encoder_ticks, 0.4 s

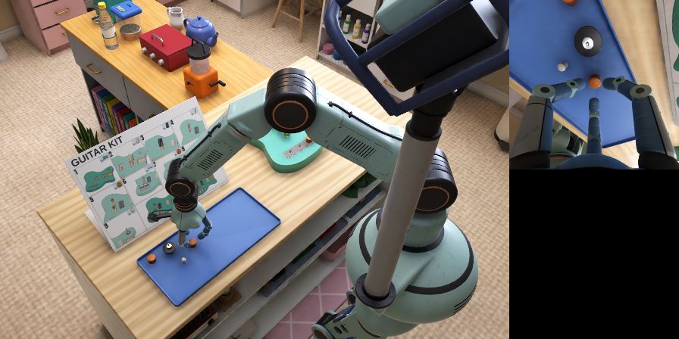R joints -43 50 89 -4 38 107, 408 385 48, 0 0 -100, 48 -88 0, 32, tips 0 -24 146, 21 12 147, -21 12 147. Torso joints 321. Base. Camera -225 743 1105, 49 -47 -74, -68 -73 1
1562,2613,3061,2002,2484,3270,32,0,-24,146,21,12,147,-21,12,147,321,0,0,2048

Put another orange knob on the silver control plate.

1565,2648,3053,1999,2455,3271,32,0,-24,146,21,12,147,-21,12,147,321,0,0,2048
